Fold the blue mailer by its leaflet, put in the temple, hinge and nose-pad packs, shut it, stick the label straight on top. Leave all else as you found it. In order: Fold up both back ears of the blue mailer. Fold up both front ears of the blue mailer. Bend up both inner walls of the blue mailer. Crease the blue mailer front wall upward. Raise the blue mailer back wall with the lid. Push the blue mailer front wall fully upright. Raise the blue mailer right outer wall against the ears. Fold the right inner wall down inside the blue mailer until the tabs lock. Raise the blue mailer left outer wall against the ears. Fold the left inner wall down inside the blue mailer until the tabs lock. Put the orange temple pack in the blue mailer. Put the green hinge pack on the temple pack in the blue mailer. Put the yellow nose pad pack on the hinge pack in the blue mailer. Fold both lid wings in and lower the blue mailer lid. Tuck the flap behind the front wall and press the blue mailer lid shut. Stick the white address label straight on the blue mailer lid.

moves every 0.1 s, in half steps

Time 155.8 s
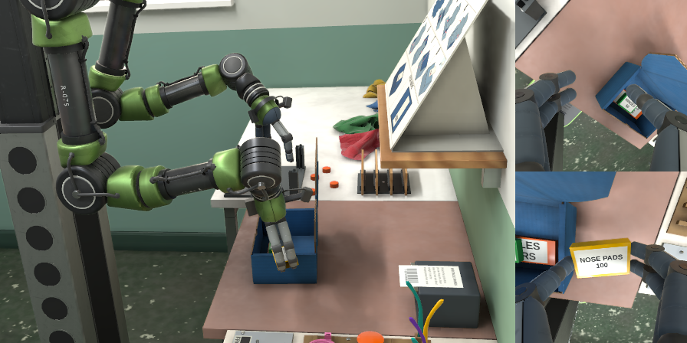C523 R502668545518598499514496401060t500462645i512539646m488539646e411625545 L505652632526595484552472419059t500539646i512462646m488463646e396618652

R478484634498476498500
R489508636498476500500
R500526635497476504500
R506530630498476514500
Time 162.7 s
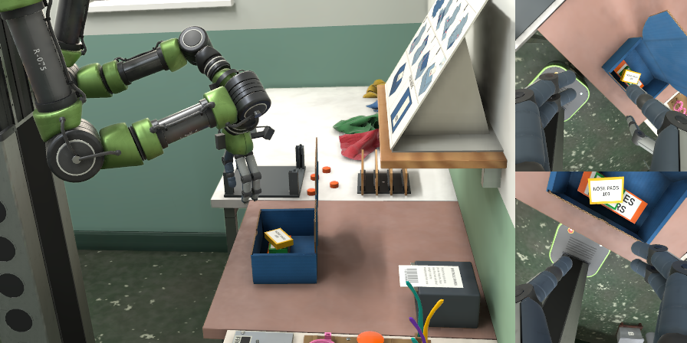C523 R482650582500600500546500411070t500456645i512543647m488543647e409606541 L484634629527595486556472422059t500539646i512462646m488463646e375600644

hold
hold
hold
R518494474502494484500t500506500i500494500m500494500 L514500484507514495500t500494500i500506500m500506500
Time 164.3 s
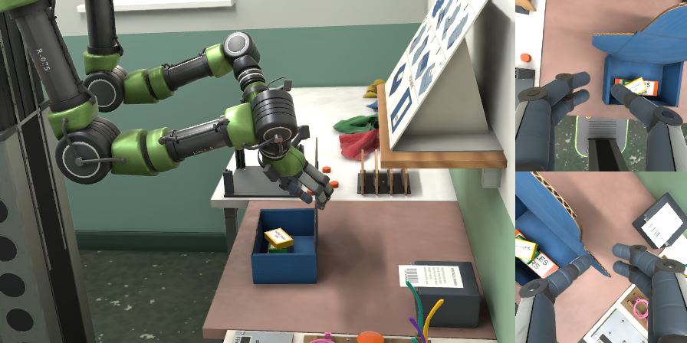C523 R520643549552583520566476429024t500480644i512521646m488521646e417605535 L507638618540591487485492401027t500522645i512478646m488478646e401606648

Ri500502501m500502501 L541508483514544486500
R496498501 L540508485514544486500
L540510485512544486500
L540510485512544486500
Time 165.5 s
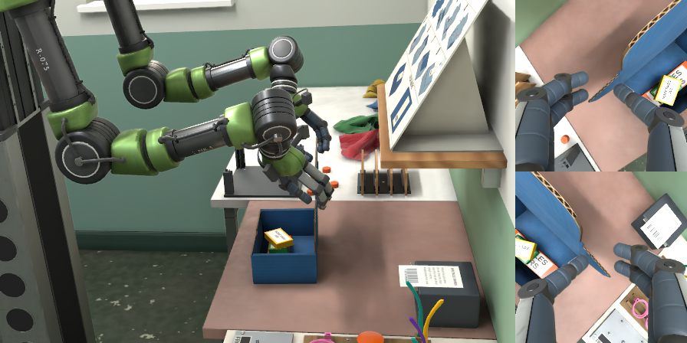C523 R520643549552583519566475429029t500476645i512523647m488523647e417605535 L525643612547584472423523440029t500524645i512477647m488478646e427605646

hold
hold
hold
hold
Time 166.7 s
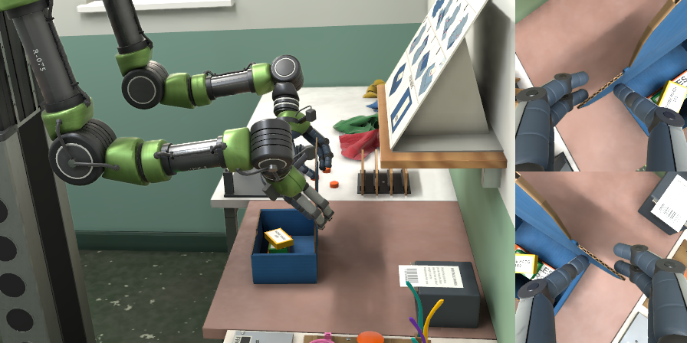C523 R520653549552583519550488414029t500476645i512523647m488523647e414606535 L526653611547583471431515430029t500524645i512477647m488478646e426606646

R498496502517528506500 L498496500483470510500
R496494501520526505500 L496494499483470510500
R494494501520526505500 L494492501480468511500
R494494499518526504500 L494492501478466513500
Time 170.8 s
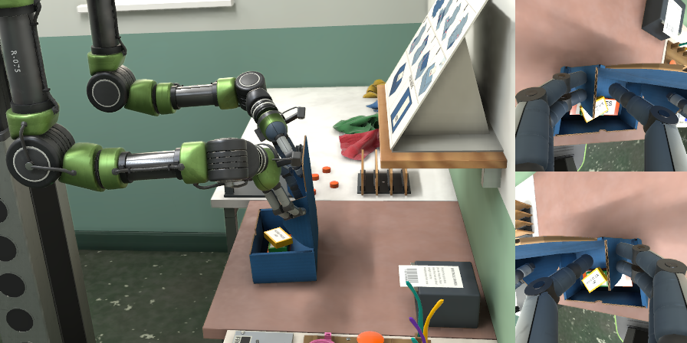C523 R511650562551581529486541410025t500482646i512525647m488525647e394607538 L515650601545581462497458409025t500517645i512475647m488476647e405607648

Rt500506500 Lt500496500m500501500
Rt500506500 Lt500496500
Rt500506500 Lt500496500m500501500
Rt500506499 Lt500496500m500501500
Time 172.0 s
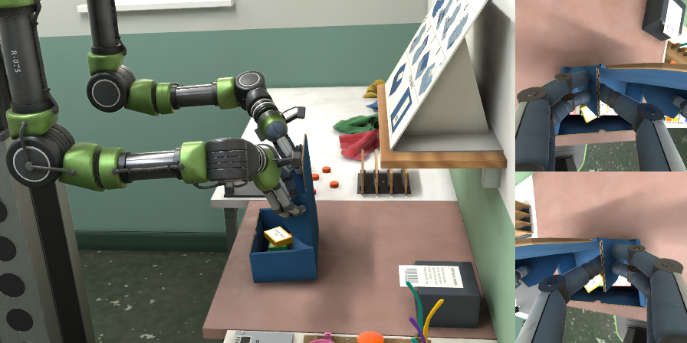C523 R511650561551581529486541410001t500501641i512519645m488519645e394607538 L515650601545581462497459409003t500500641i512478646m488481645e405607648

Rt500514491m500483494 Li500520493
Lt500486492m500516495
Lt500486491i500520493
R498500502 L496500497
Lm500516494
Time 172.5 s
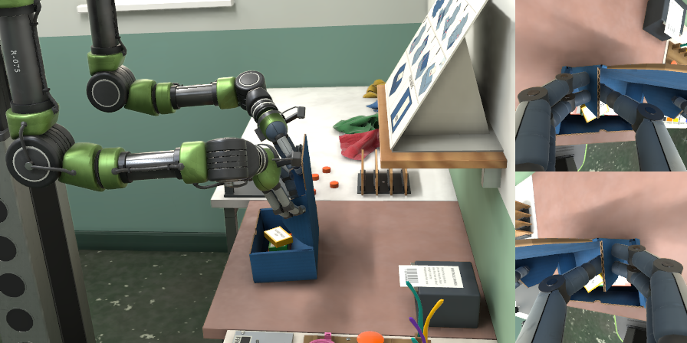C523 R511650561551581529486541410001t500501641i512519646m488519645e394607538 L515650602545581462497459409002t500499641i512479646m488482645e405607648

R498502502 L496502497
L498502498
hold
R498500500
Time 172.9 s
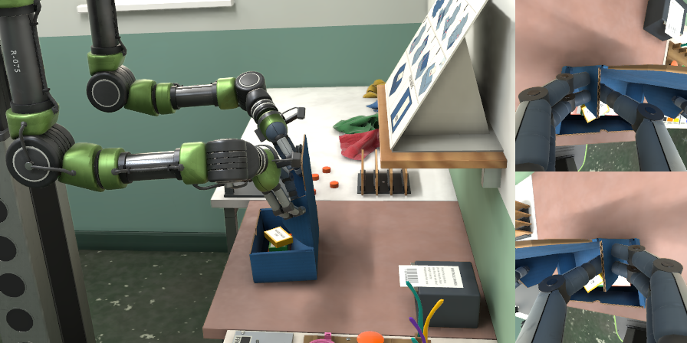C523 R511650561551581529486541410001t500501641i512519646m488519645e394607538 L515650602545581462497459409002t500499641i512480646m488482645e405607648

L498502500
hold
R500500502
hold
hold
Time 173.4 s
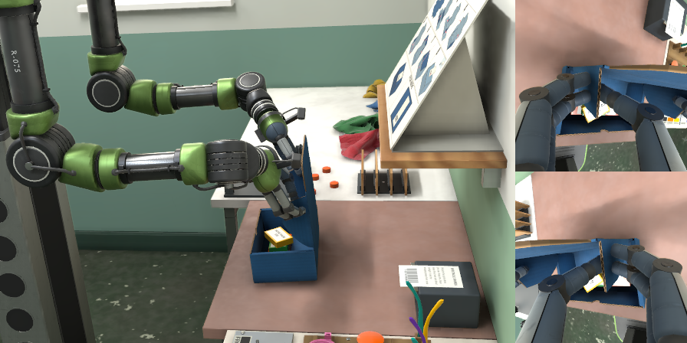C523 R511651561551581529486541410001t500501641i512519645m488519645e394607538 L515651602545581462497459409001t500499641i512481646m488482645e405607648

R498498502
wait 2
R496502501502500498500 L494502497
R494508503 L492508497498502498500
R488512502501500494500 L486512498499502496500
R481514504501500492500 L480514499497502494500
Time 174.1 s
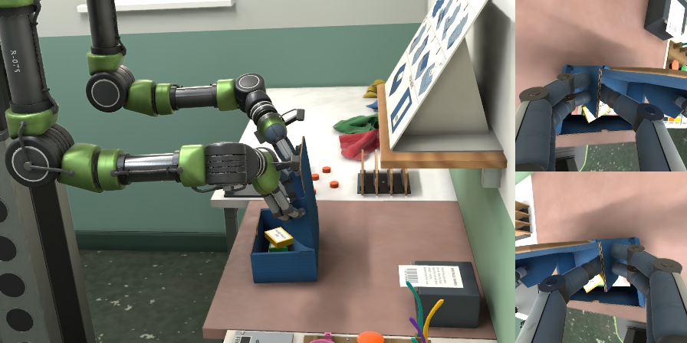C523 R510652561552580529486541410001t500501641i512518645m488519645e393607538 L515652602546580462496459409001t500499641i512481646m488482645e404607648

R471514504500498488500 L470516500497500490500
R463516507500498486500 L462518501496500485500
R453524508496498481500 L451526501498502482500
R449530507495496479500 L445532503501506480500i500517494m500516494
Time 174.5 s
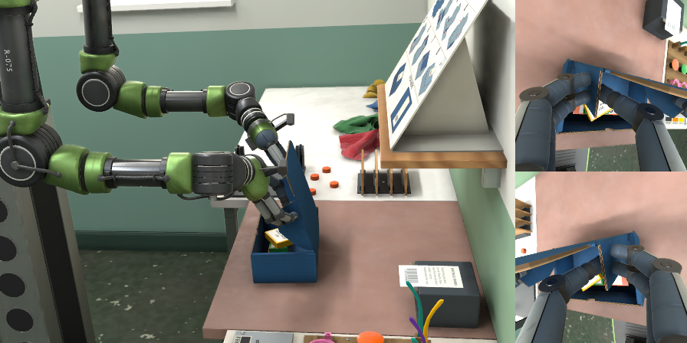C523 R506655561558576528490541409000t500501641i512518645m488518645e386606539 L510655602552576462493459409001t500499641i512481645m488482645e397606648

R446540509487490478500 L445542505509512477500
R447546507479482479500 L447548505518518474500
R453550506470476482500 L453552506526524475500
R460550501468472484500 L460552509529528478500
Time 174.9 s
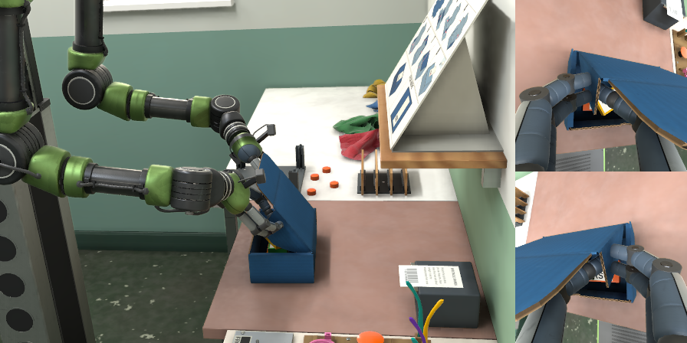C523 R498661562566571524501531405000t500500641i512517645m488517645e378605539 L502661604560571464481469407000t500499641i512482645m488484645e389604649

R470544500467472487500 L470546510531530482500
R478534497471474492500i500485495m500486494 L479536509528528486500i500515495
R486522498478480497500 L485524506519520493500
L490514503510512497500
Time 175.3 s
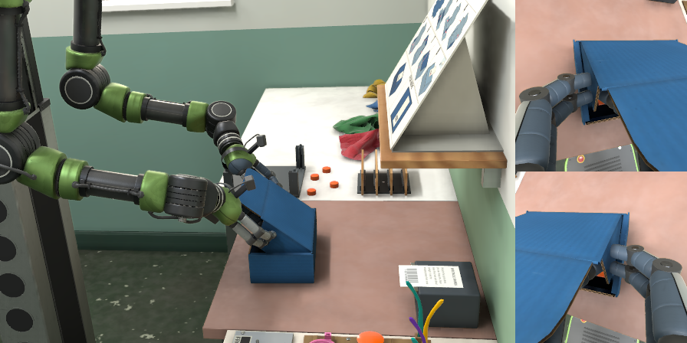C523 R494667561567571521516514402000t500500641i512517644m488516645e377604539 L499667605562571466465487407000t500499641i512482644m488484644e389604649

hold
hold
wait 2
Rt500508496i500493499m500493498
Rt500501500i500499500m500499500 Li500514496m500513495
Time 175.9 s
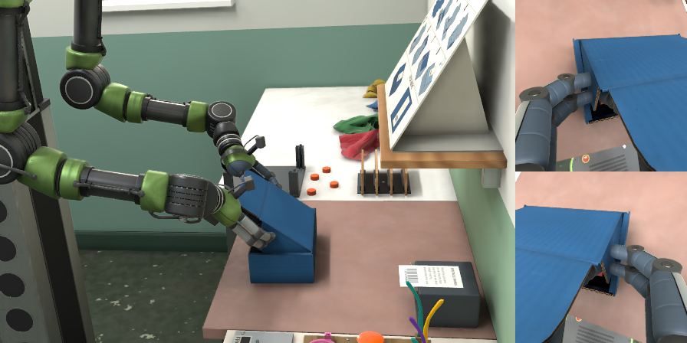C523 R494667561567571521518512402000t500500641i512517644m488516645e377604539 L498668606562571466463488408000t500499641i512482644m488484644e389604649

Rt500499500i500501500m500501500
R498502502t500497500i500502500m500503500
Rt500496500i500503500m500503500
Rt500485501i500508500m500509500
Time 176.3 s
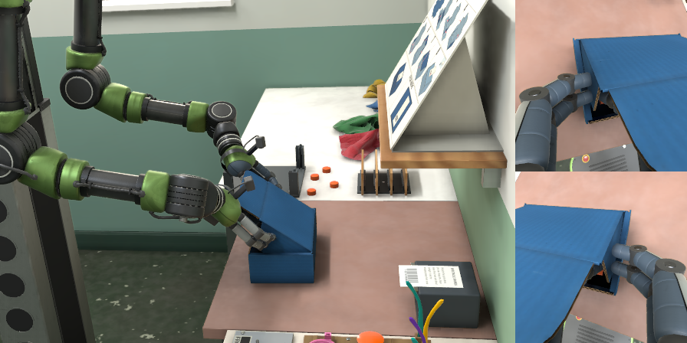C523 R493668561566572521518512402005t500497642i512521645m488519645e378604539 L498668606562571466463488408000t500499641i512482644m488484644e389604649

Rt500473503i500520501m500520501
Rt500470503i500528501m500525501
Rt500471502i500522501m500521501
Ri500510500m500510500
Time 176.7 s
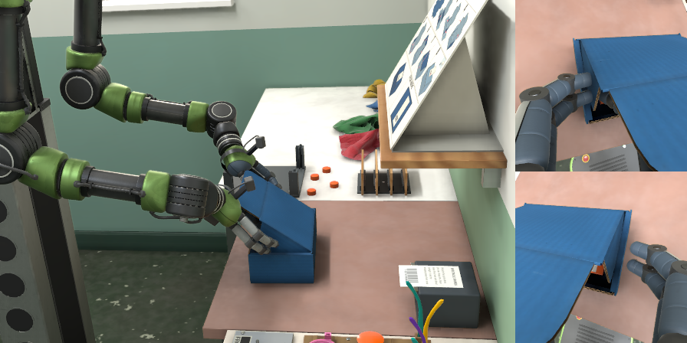C523 R494668561566572522518513402059t500467645i512545646m488542647e378604539 L498668606562571466463488408000t500499641i512482644m488484644e389604649

Ri500499500m500501500
Rt500496500i500495500
Ri500496500
Lt500485491i500513497
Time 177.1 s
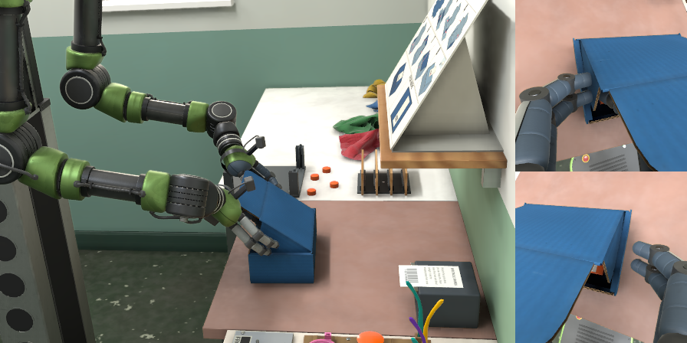C523 R494668561566572522518513402069t500457645i512543646m488543647e378604539 L498668606562571466463488408000t500499641i512482644m488484644e389604649

R494498497t500499500
R490494499
R480486499
R464476501
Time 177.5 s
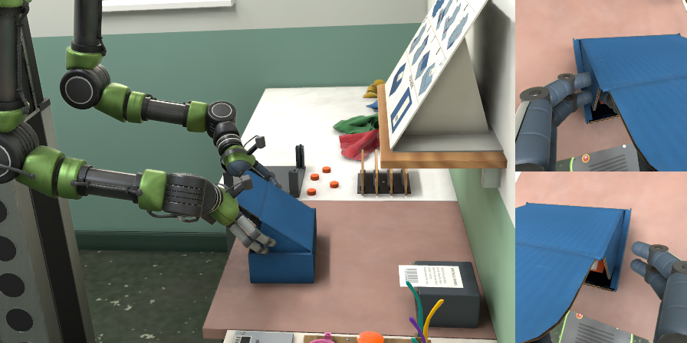C523 R492667561566572522518513402070t500456645i512543646m488543647e376604539 L498668606562571466463488408000t500499641i512482645m488484645e389604649

R454470498
R454472494
R464482485504508501500
R471498476510520501500
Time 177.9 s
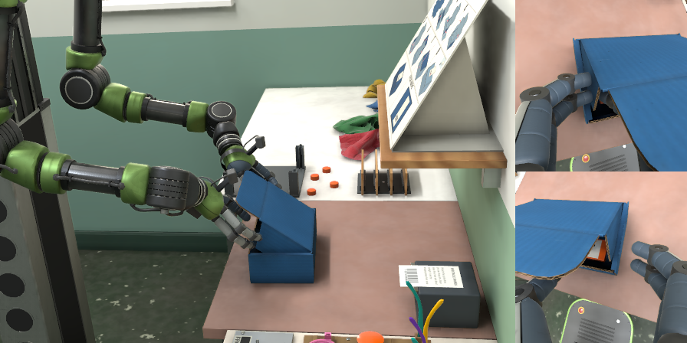C523 R485663560566572521516514402070t500456645i512543646m488543647e369602541 L498668606562571466463488408000t500499641i512482645m488484645e389604649

R478510467514530504500
R477516461514538504500
R480510457507540507500
R480500455499540510500
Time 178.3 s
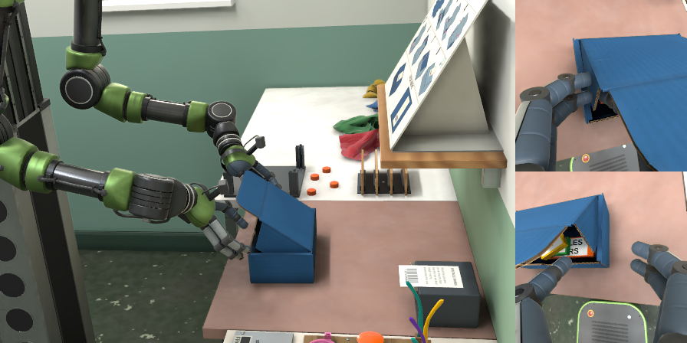C523 R481665553567573511495520402070t500456645i512543646m488543647e363600544 L498668606562571466463488408000t500499641i512482645m488484645e389604649

R490482454488534513500
R500462456480526515500
R520440460475512517500
R539420467473496519500
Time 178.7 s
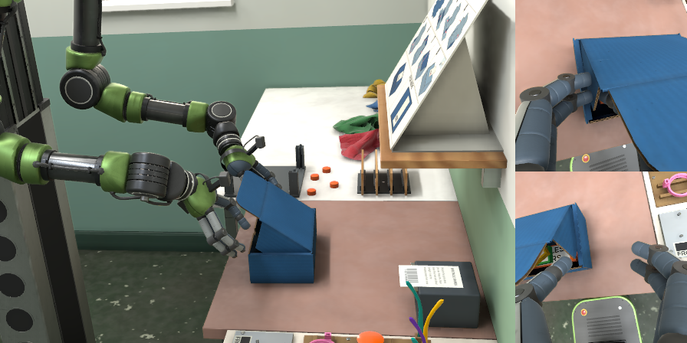C523 R482658546561579495481508402070t500456645i512543646m488543647e360598543 L498668606562571466463488408000t500499641i512482645m488484645e389604649

R547414482479484521500 Lt500483489i500514497m500515494
R544420504489478523500
R527444536503480525500
R505472565517484526500
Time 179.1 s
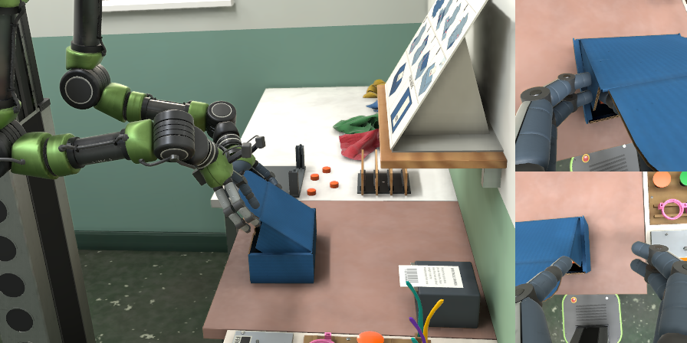C523 R488646548551586497492501400070t500456645i512543646m488543647e371603540 L498668606562571466463488408000t500499641i512482645m488484645e389604649

R488496587527488526500
R479510596533490525500
R477516582530492520500
R477520551520494513500
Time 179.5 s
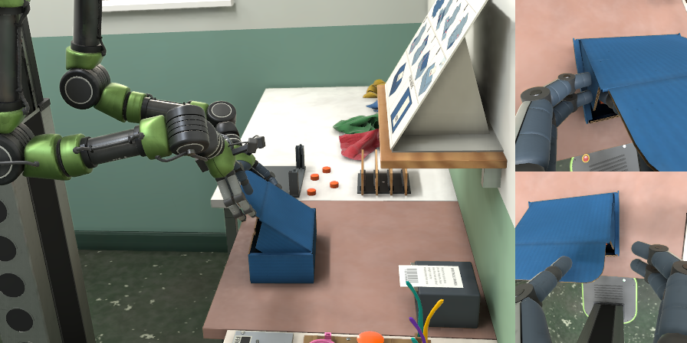C523 R485648563539591514496517401070t500456645i512543646m488543647e377604537 L498668606562571466463488408000t500499641i512482645m488484645e389604649

R481520524
R485518506
R490512503
hold
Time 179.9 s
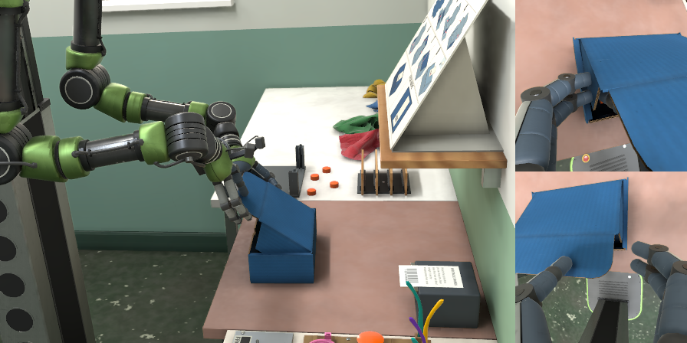C523 R483650565537591517496520402070t500456645i512543646m488543647e376604537 L498668606562571466463489408000t500499641i512482645m488484645e388604649

hold
L498500498
hold
Rt500499501
Lt500487492i500511497m500512495
Lt500496498i500504500m500504499
Lt500501500i500499500m500499500
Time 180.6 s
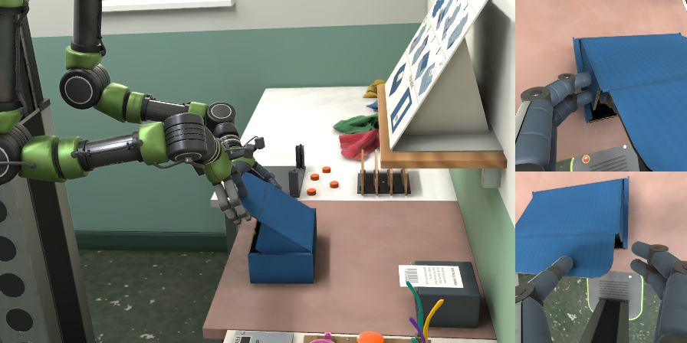C523 R483651565537591517496520402069t500457646i512543646m488543647e375604537 L498668606562571466463489408000t500500641i512482645m488484645e388604649

Lt500502500i500498500m500498500
Rt500498500 Lt500503500i500497500m500497500
L500498500t500504500i500496500m500496500
Lt500518502i500493500m500492501
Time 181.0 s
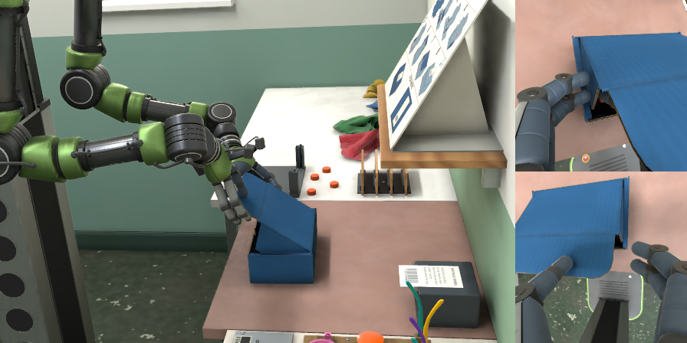C523 R483651565537591517496520402070t500456646i512543646m488543647e375604537 L498669606561571466462488408006t500503642i512478646m488480645e389604649

Lt500522503i500495501
Lt500523503i500499501m500497501
Lt500517502i500503501m500501501
Lt500511501i500505500m500504501
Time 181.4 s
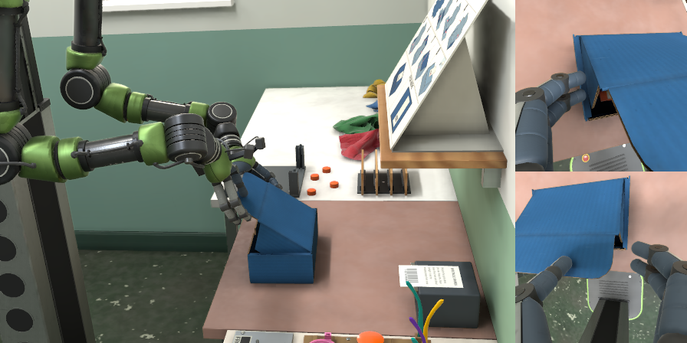C523 R483651565537591517496520402070t500456646i512543646m488543647e375604537 L498669606561571466462488408035t500527645i512475647m488475646e389604649

Rt500499499
R498502500 Lt500501501
Lt500498501
Rt500499500 Lt500495501i500501500
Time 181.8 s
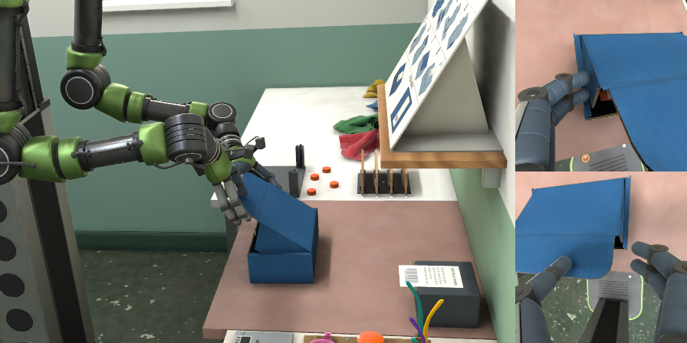C523 R483651565537591517496520402070t500455645i512543646m488543647e375604537 L498668606561571466463488408036t500532646i512478647m488479647e389604649

Lt500494500
Lt500494500
Rt500500501 Lt500494499
Lt500495499
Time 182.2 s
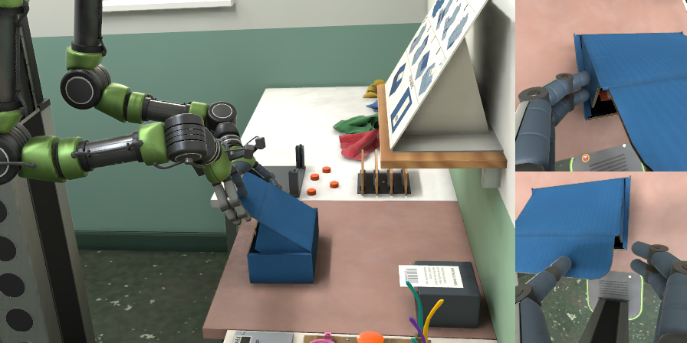C523 R483651564537591517496520402071t500455645i512543646m488543647e375604537 L498668606561571466463488408029t500525646i512479647m488479647e389604649

Lt500496499
L496498501
L494496503
L487490504t500499500
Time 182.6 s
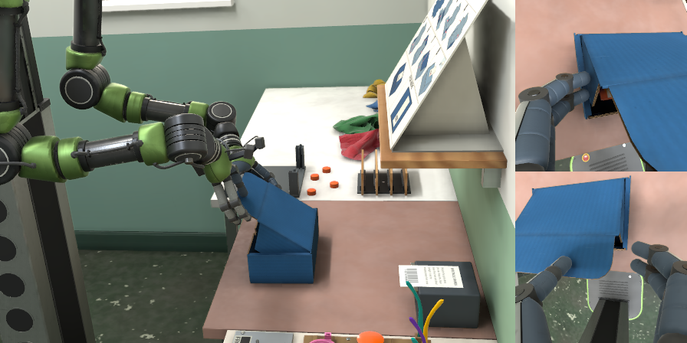C523 R483651564537591517496520402070t500455646i512543646m488543647e375604537 L498668606561571466463488408025t500521645i512479647m488479647e389604649

L473480506
L458470508
L456470512
L461476519500498500500t500501500
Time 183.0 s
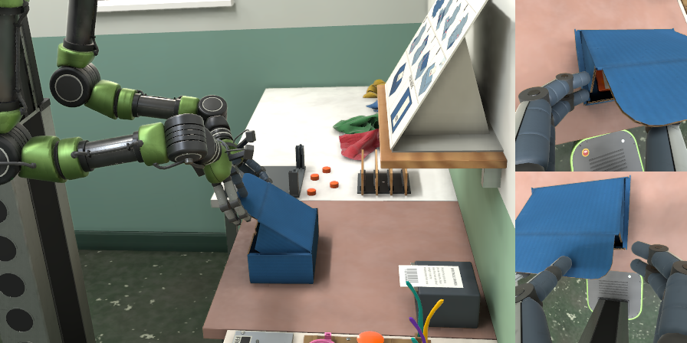C523 R483651564537591517496520402070t500455646i512543646m488543647e375604537 L492664607561572466463488408025t500521645i512479647m488479647e383603650

Rt500501500 L473490537497490495500
L483504552495480493500
L496506558500474500500t500501500
L511498556508474513500
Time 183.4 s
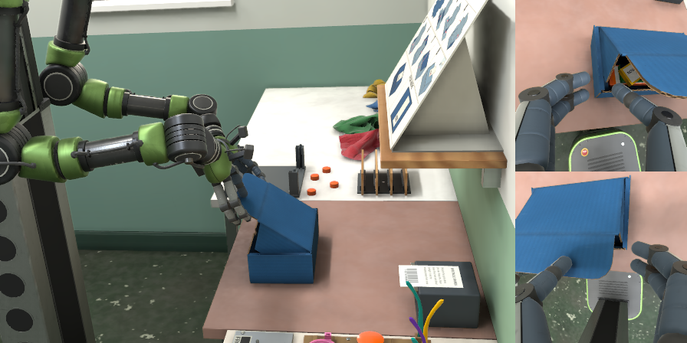C523 R483651565537591517496520402070t500456646i512543646m488543647e375604537 L489664616565571472472487405026t500522645i512479647m488479647e376600647

L529482552510478528500
L548468547510482534500
L570452536501490536500
L586444522495496536500
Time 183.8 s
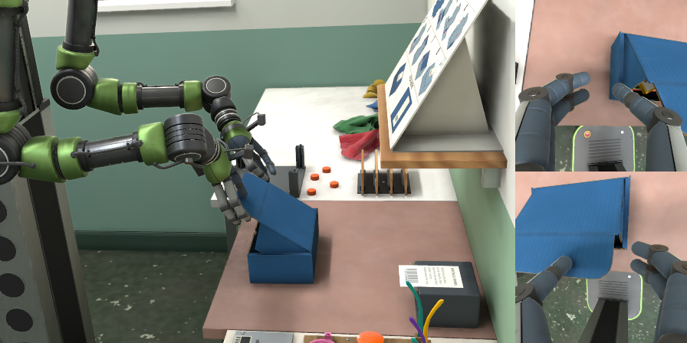C523 R483651564537591517496520402070t500456646i512543646m488543647e375604537 L498659623553582480483487402026t500522645i512479647m488479647e383603645

L586454488489502535500
L577472454485506532500
L559494419484508528500
Rt500501499 L542510399485508524500
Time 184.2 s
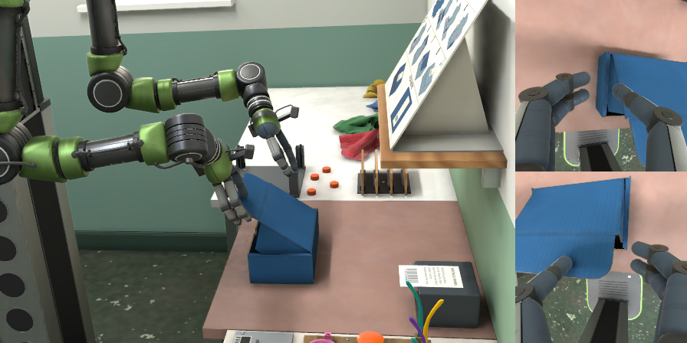C523 R483651565537591517496520402070t500456646i512543646m488543647e375604537 L510655615536589472484476404026t500522645i512479647m488479647e404607647

L531520389485508520500
L526526386485508520500
L526526386485508518500
L526528386485510520500
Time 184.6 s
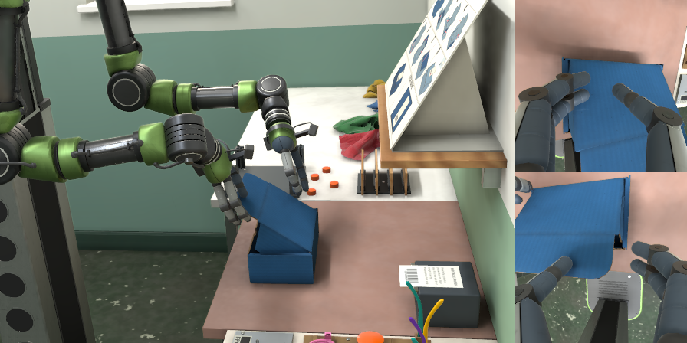C523 R483651564537591517496520402069t500456645i512543646m488543647e375604537 L515659596524590463483466407026t500522645i512479647m488479647e418607646

Rt500500501 L526528386485510520500
L526528386485508520500
L526526386485508518500
L525526392487508518500
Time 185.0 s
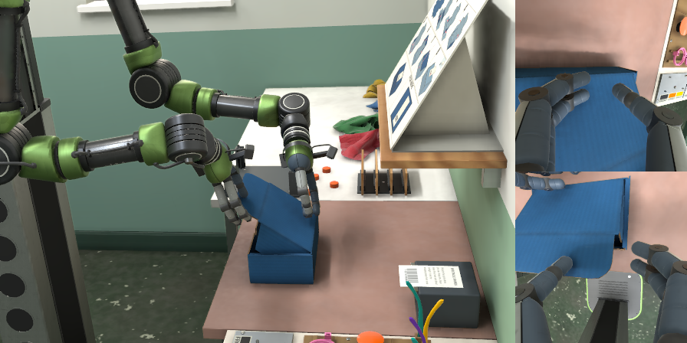C523 R483651564537591517496520402069t500456646i512543646m488543647e375604537 L519664576512588455483457411026t500522645i512479647m488479647e433604641

L517528424
R496502501 L507530461495502507500
R486516502498500498500 L500530488498500502500
R471532502499500496500 L498524500
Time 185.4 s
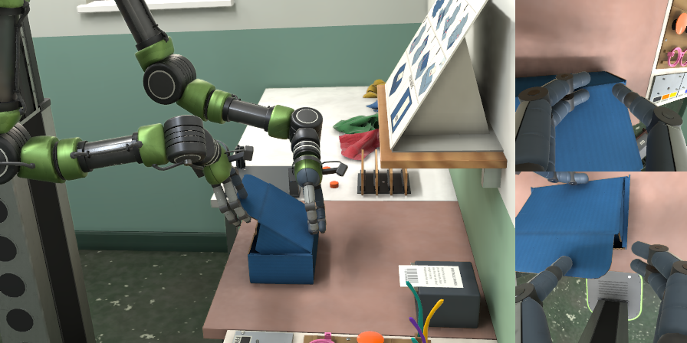C523 R482652564538591517496520402070t500456646i512543646m488543647e374604537 L521670569507588452484454413026t500522645i512479647m488479647e442601637

R459558504499500494500 L498518502
R457576504499500492500 L496512501
R461590505497500490500t500499500 L496512501
R467596502497500490500 L494512499m500496501
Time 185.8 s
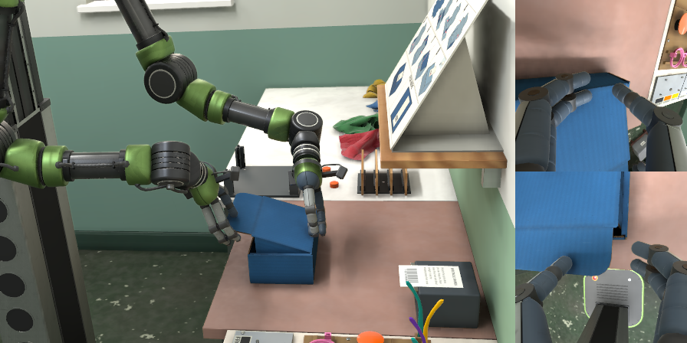C523 R476665565542589516497519402070t500456646i512543646m488543647e368601537 L521671569507588452483454413024t500522645i512479647m488483645e443600636

R478586501497500490500 L494512499m500495502
R486572500499500490500 L494512499m500494502
R494556501499500490500t500501500 Lm500493503
R498546500498500488500 Lm500492503
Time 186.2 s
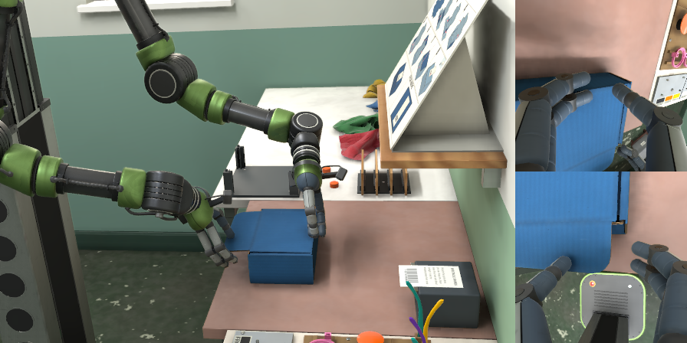C523 R474677565547587516498519402071t500455646i512543646m488543647e366601536 L521672569507588452484454413024t500522645i512479647m488483645e443600636

R504536501498500488500 Lm500491504
R508532499498500488500 Lm500490504
R510528497497500490500t500501500 Lm500489504
R512524498497500490500 Lm500489504
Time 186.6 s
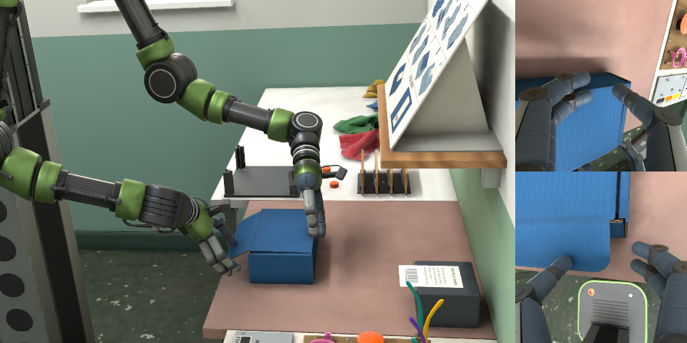C523 R475681565554583516500519402071t500455645i512543646m488543647e367601536 L521672569507588452483454413024t500522645i512479647m488483645e443600636

R512518498497500492500 Lm500488504
R508512499 Lm500487504
R500508500494504503500t500502500
R492506501488506513500 Lm500486505
